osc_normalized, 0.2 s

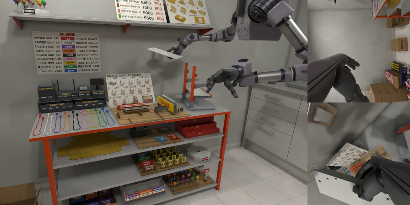R 542 -459 457, 75 65 -7, 12 -24 -96, 13, tips 15 32 123, 22 60 125, 5 60 124, -12 43 56, -28 40 51. L 235 434 353, 5 86 -51, -98 -6 -21, 96, tips 15 12 123, 26 -105 124, 5 -106 125, -16 -106 122, -40 -102 103. Base. Camera 408 1300 555, 13 -95 -29, -99 -15 2

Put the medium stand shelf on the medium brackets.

[0.000, 0.000, 0.000, 0.000, 0.000, 0.000, 1.00, 0.000, 0.000, 0.000, 0.000, 0.000, 0.000, 0.000, 0.000, 0.000, 0.000, 0.000, 0.000, 0.000, 0.000, 0.000, 0.000, 0.000, 0.000, 0.000, 0.000, 0.000, -1.00, 0.000, 0.000, 0.000, 0.000, 0.000, 0.000, 0.000, 0.000, 0.000, 0.000, 0.000, 0.000, 0.000, 0.000, 0.000, -0.036, 0.124, -0.073]
